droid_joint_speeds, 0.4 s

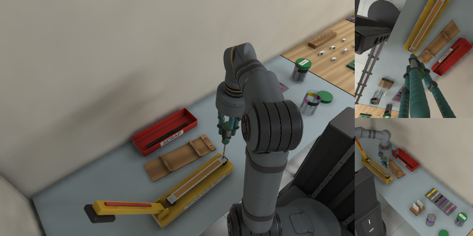R joints 31 93 9 96 -26 89 134, 18 -343 233, 0 0 -100, 97 -25 0, 31. Torso joints 703. Base. Camera 452 -4 924, -38 -54 -75, -80 60 -4

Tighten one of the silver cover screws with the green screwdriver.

[0.06, -0.04, -0.06, 0.08, 0.01, -0.05, -2.24, 0.85, 0.000, 0.000, 0.000, 0.000]
